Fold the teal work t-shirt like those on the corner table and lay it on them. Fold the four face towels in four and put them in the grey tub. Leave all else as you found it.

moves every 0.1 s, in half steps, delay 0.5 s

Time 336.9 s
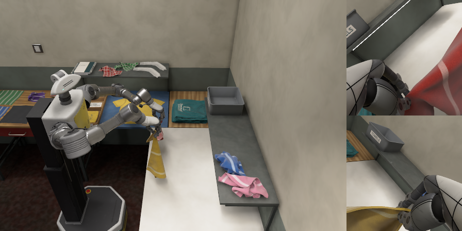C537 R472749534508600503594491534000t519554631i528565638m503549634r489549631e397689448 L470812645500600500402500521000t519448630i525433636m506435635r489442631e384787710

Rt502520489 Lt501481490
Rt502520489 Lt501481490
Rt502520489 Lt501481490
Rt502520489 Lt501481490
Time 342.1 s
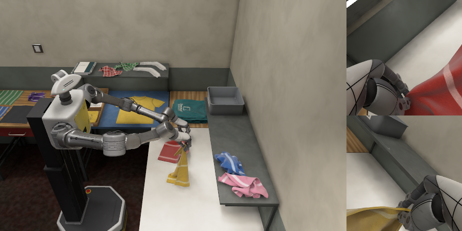C537 R516786543508600503594491534000t519554631i528565638m503549634r489549631e429710470 L522852649517599496404517521000t519448630i524433636m506436635r489442631e405802682

Rt502520489 L512500499t495532501i500477499m500481500
Rt502520489 L510498499t498515499i500490499r500489499
Rt502520489 L508494497
Rt502520489 L508492497
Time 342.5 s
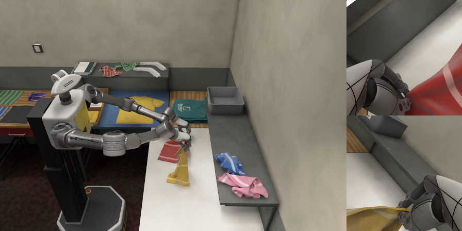C537 R516786543508600503594491534000t519554631i528565638m503549634r489549631e429710470 L523853649516599496404517521006t518454631i524432636m506430635r489431632e405802682

Rt502520489 L506492500
Rt502520489 L502494500
Rt502520489
Rt502520489
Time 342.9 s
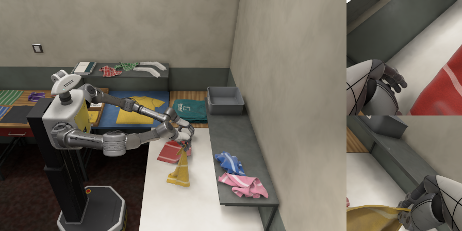C537 R516786543508600503594491534000t519554631i528565638m503549634r489549631e429710470 L526853649516599496404517521069t512491634i525406635m506406635r488407632e408801680

Rt502520489
Rt502520489
Rt502520489
Rt502520489 L496496498
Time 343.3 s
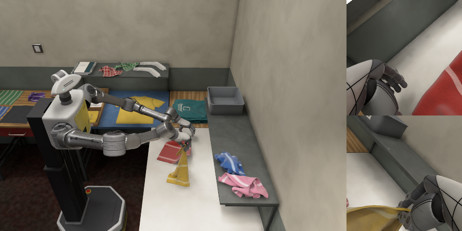C537 R516786543508600503594491534000t519554631i528565638m503549634r489549631e429710470 L527852649516599496404517521070t512492634i525406635m506406635r488406631e409800679

Rt502520489
Rt502520489 L496496500
Rt502520489
Rt502520489
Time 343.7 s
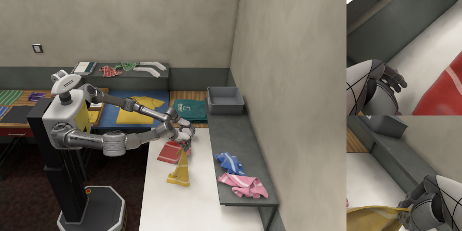C537 R516786543508600503594491534000t519554631i528565638m503549634r489549631e429710470 L527852649517599496404517521070t512492634i525406635m506406635r488406631e409800679

Rt502520489
Rt502520489 L494490496500500498500t501496500i500502500m500502500r500502500
R494492496t502520489 L483460489499498490500t501495500i500505500m500505500r500505500
R490484495t502520489 L473432484497496484500t501490500m500502500
R486480495t502520489 L464422478495494480500t500499500i500501500m500501500r500501500
R486482495t502520489 L462426473493492480500t500498500i500502500m500501500r500501500
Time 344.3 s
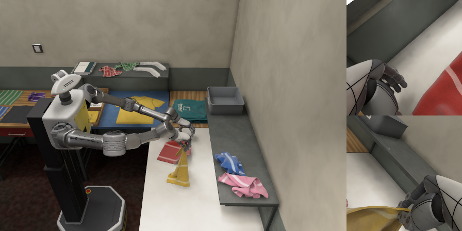C537 R516786543508600503594491534000t519554631i528565638m503549634r489549631e429710470 L527852649517599496404517521070t512492634i525406635m506406635r488406631e409800679

R487484493t502520489 L457440459487488485500t500503500i500501500m500502500
R489484493t502520489 L452454445481484489500
R489484493t502520489 L448460440479484489500
R489482493t502520489 L446458440481482489500
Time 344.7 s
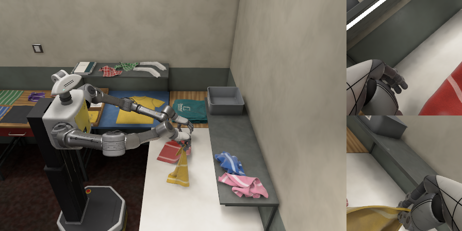C537 R515785543508600503594491534000t519554631i528565638m503549634r489549631e429710470 L524842646525597495405525519059t513485634i525410635m506409635r489410631e405803682

R488482495t502520489 L446458440481482489500
R488482495t502520489 L448460440479482487500
R488482495t502520489 L448460440479482487500
R490484495t502520489 L448460440479482489500e471540434
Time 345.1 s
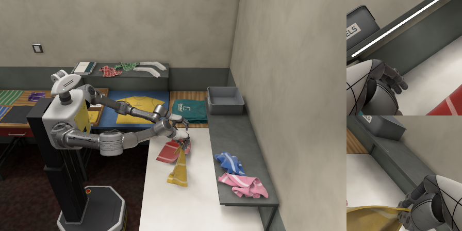C537 R513781542508600503594491534000t519554631i528565638m503549634r489549631e427707468 L515830637536593488407537506060t513487634i525411635m506411635r489410631e395811681

R490484495t502520489 L447460438479482489500
R488484495t502520489 L447460438479484489500
R488482495t502520489 L445460438481484489500
R488482495t502520489 L446460440481482489500e479522435
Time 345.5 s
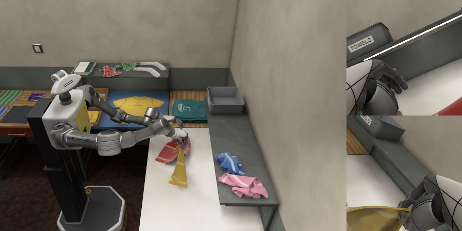C537 R511778541508600503594491534000t519554631i528565638m503549634r489549631e425705466 L504821624546587480411544487060t512487634i525411635m506411635r489411631e387822671

R488482495t502520489 L448460440479482489500e494508470
R488484497t502520489 L448462440479482489500e508500493
R490484499t502520489 L448462440479482489500e518494499
R490484497t502520489 L452464443481486489500e526492498
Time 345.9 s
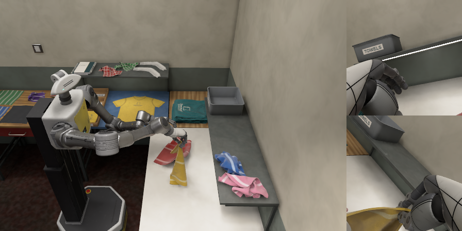C537 R509775539508600503594491534000t519554631i528565638m503549634r489549631e423703465 L493812612555579473418548469060t512487634i525411635m506411635r489411631e379831656

Rt502520489 L471478466489492493500e520494499
Rt502520489 L489492487496498498500e512496501
Rt502520489
Rt502520489
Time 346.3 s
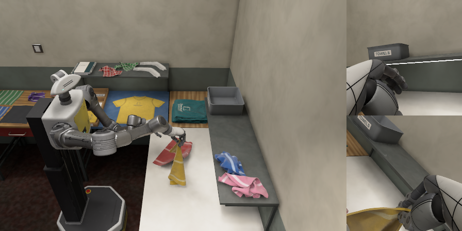C537 R507772538508600503594491534000t519554631i528565638m503549634r489549631e421701463 L482804599565570471427548451060t512487634i525411635m506411635r489411631e376834647

Rt502520489
Rt502520489
R494494502t502520489
Rt502520489
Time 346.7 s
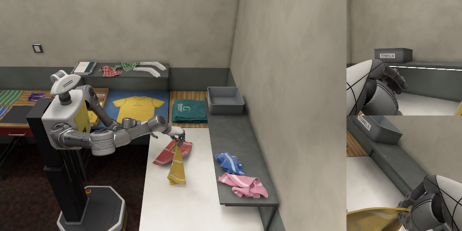C537 R506770537508600503594491534000t519554631i528565638m503549634r489549631e420700462 L477800593570565470432547444060t512487634i525411635m506411635r489411631e379833647

Rt502520489 L498498502
R496498502t502520489
Rt502520489
Rt502520489
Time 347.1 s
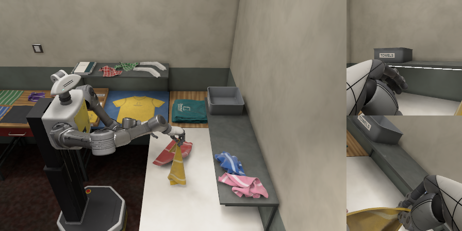C537 R506770538508600503594491534000t519554631i528565638m503549634r489549631e420700463 L477800593570565470432547444060t512487634i525411635m506411635r489411631e380833647

Rt502520489
Rt502520489
Rt502520489
Rt502520489
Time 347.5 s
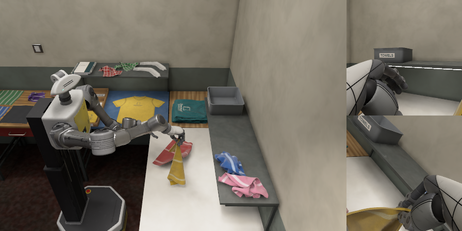C537 R506770538508600503594491534000t519554631i528565638m503549634r489549631e420700462 L477800593570565470432547444060t512487634i525411635m506411635r489411631e380833647

Rt502520489
Rt502520489
Rt502520489
Rt502520489
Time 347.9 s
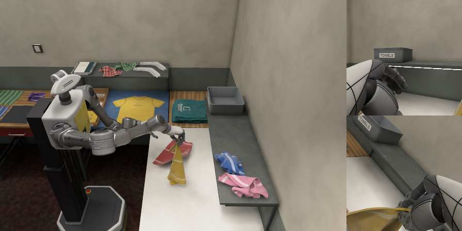C537 R506770538508600503594491534000t519554631i528565638m503549634r489549631e420700462 L477800593570565470432547444060t512487634i525411635m506411635r489411631e380833647

Rt502520489
Rt502520489
Rt502520489
Rt502520489
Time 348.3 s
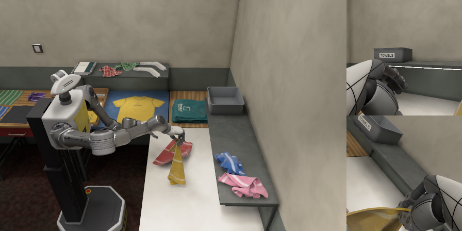C537 R506770538508600503594491534000t519554631i528565638m503549634r489549631e420700462 L477800593570565470432547444060t512487634i525411635m506411635r489411631e380833647

Rt502520489
Rt502520489
Rt502520489
Rt502520489 L499504490498494498500t500497500i500503500m500503500r500503500e509498491
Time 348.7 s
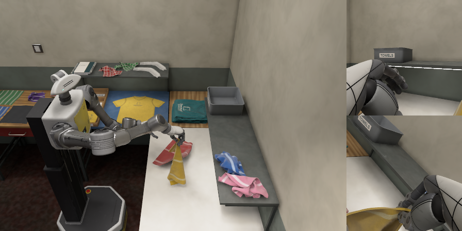C537 R506770538508600503594491534000t519554631i528565638m503549634r489549631e420700462 L477800593570565470432547444060t512487634i525411635m506411635r489411631e380833647

Rt502520489 L506514466496482494500t500498500i500501500m500501500r500505500e526494476
Rt502520489 L510520445493472490500t501488499i500506499m500503499e543486463
Rt502520489 L512524437493470490500t500498500i500502500m500503500r500501500e553480454
Rt502520489 L512524437493470490500t500496500i500503500r500501500e550482442
Rt502520489 L510522439493470490500t500488499i500508500m500505500e535488423
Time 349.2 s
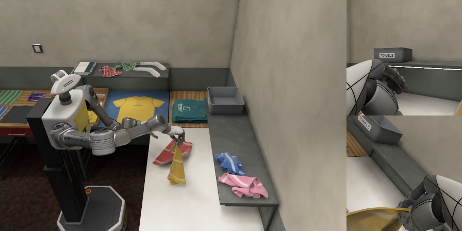C537 R506770538508600503594491534000t519554631i528565638m503549634r489549631e420700462 L477800593570565470432547444060t512487634i525411635m506411635r489411631e380833647

Rt502520489 L512522443493472490500t500500501i500501500m500501500e520488412
R496496502t502520489 L516524449493476492500t499505501e521484422
Rt502520489 L525526462496482494500e535476453
Rt502520489 L541530483e541476483
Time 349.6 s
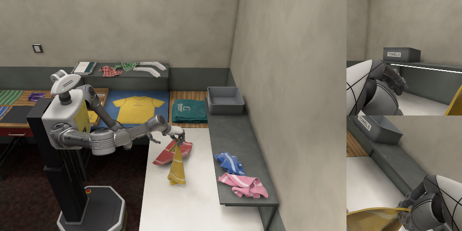C537 R506770538508600503594491534000t519554631i528565638m503549634r489549631e420700463 L480804581579559482448548429049t514480633i525416635m506415635r489415631e387831640

Rt502520489 L552532500e532480496
Rt502520489 L554532504e524484496
Rt502520489 L542524503
Rt502520489 L520510503
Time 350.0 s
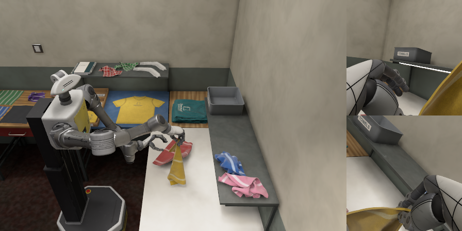C537 R506770538508600503594491534000t519554631i528565638m503549634r489549631e420700462 L484810570585553496467547418047t514480634i525418635m506417635r489416632e392828623

Rt502520489
Rt502520489
Rt502520489
Rt502520489
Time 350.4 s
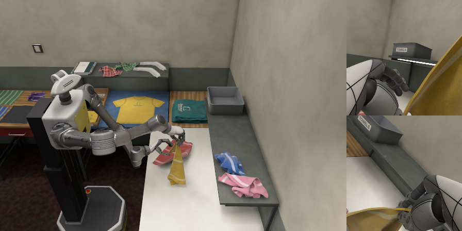C537 R506770538508600503594491534000t519554631i528565638m503549634r489549631e420700463 L495817568585552498469547417049t513482634i525417635m506416635r489416632e399824620

Rt502520489
Rt502520489 L498500504
Rt502520489
Rt502520489
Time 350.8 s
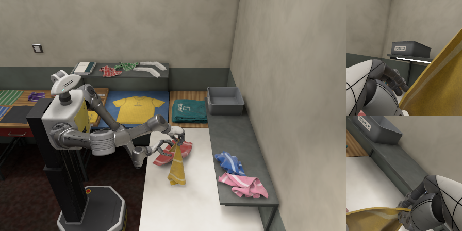C537 R506770538508600503594491534000t519554631i528565638m503549634r489549631e420700462 L496818568585552497469547417049t513482634i525417635m506416635r489416632e400823620

Rt502520489
Rt502520489
Rt502520489
Rt502520489
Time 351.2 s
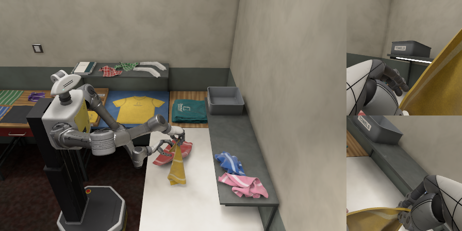C537 R506770538508600503594491534000t519554631i528565638m503549634r489549631e420700463 L497818569585552497469547417049t513482634i525417635m506416635r489416632e400823620

Rt502520489
Rt502520489
Rt502520489
Rt502520489
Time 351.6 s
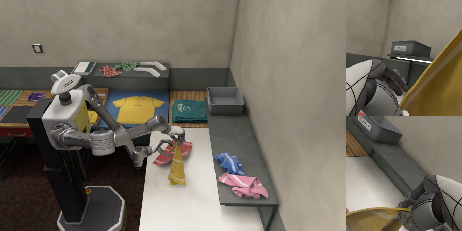C537 R506770538508600503594491534000t519554631i528565638m503549634r489549631e420700462 L497818569585552497469547417049t513482634i525417635m506416635r489416632e400823620

Rt502520489 Lt501496500i500502500m500503500r500503500
Rt502520489 Lt501494500i500504500m500505500r500505500
Rt502520489 Lt501494500i500504500m500505500r500505500
Rt502520489 Lt501495500i500504500m500505500r500505500
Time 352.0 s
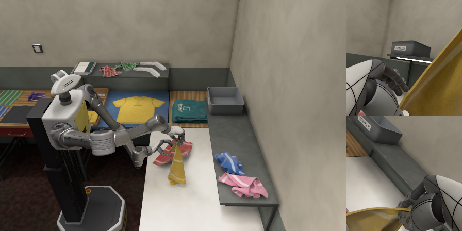C537 R506770538508600503594491534000t519554631i528565638m503549634r489549631e420700462 L497818569585552497469547417049t513482634i525417635m506416635r489416632e400823620

Rt502520489 Lt501495500i500504500m500505500r500505500
Rt502520489 Lt501496500i500504500m500505500r500505500
Rt502520489 Lt501495500i500504500m500505500r500506500
Rt502520489 Lt501495500i500504500m500505500r500506500
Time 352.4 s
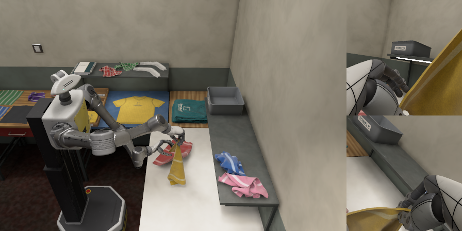C537 R506770538508600503594491534000t519554631i528565638m503549634r489549631e420700462 L497818569585552497469547417041t514477634i525420635m506420635r489419632e400823620

Rt502520489 Lt501495500i500504500m500505500r500506500
Rt502520489 Lt501496500i500504500m500505500r500506500
Rt502520489 Lt501496500i500504500m500505500r500506500
Rt502520489 Lt501495500i500504500m500505500r500506500
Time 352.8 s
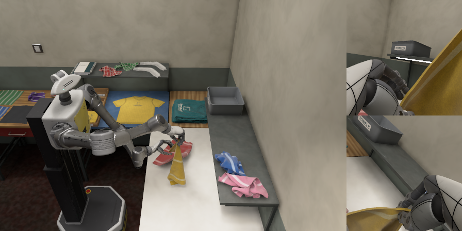C537 R506770538508600503594491534000t519554631i528565638m503549634r489549631e420700462 L497818569585552497469547417030t515472634i524425635m506427635r489426632e400823620

Rt502520489 Lt501495500i500504500m501505500r500506500
Rt502520489 Lt501495500i500504500m501505500r500506500
Rt502520489 Lt501496500i500504500m500505500r500506500
Rt502520489 Lt501496500i500504500m500506500r500506500
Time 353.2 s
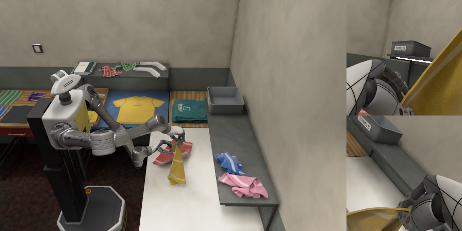C537 R506770538508600503594491534000t519554631i528565638m503549634r489549631e420700462 L497818569585552497469547417018t516466634i524430635m506433635r489434632e400823620

Rt502520489 Lt501496500i500504500m500506500r500506500
Rt502520489 Lt501495500i500505500m500506499
Rt502520489 Lt501494500i500505500m500507499
Rt502520489 Lt501495499i500505500
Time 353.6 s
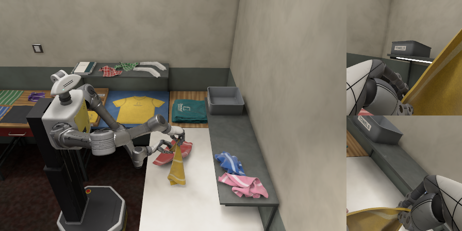C537 R506770538508600503594491534000t519554631i528565638m503549634r489549631e420700462 L497818569585552497469547417007t517460634i525435635m507440636r489442632e400823620

Rt502520489 Lt501497499i500506500m499503498
Rt502520489 Li500507499
Rt502520489 Lt501490497i499505498m499506497
Rt502520489 Lt503477492i497509495m499510496
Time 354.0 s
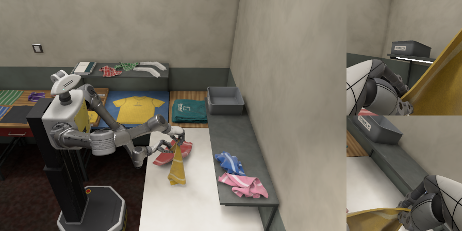C537 R506770538508600503594491534000t519554631i528565638m503549634r489549631e420700462 L497818569585552497469547417001t517459636i525440636m507443637r489448632e400823620

Rt502520489 Lt504466485i496515492m499513494
Rt502520489 Lt505461482i496518491m499513493
Rt502520489 Lt505463483
Rt502520489 Lt505464483m500513493
